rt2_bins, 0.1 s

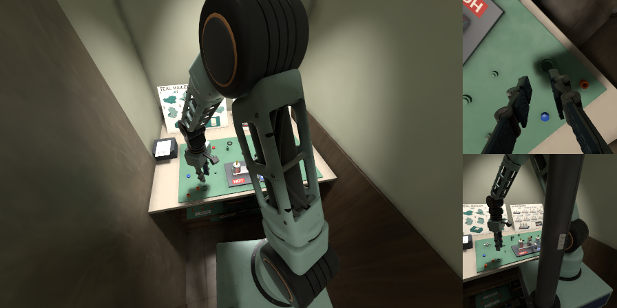R 395 223 121, 0 -1 -100, -91 42 -1, 27. Base. Camera -2 130 713, 66 -5 -75, -8 -100 0

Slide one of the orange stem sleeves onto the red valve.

0 126 138 119 128 128 138 204 128 128 128
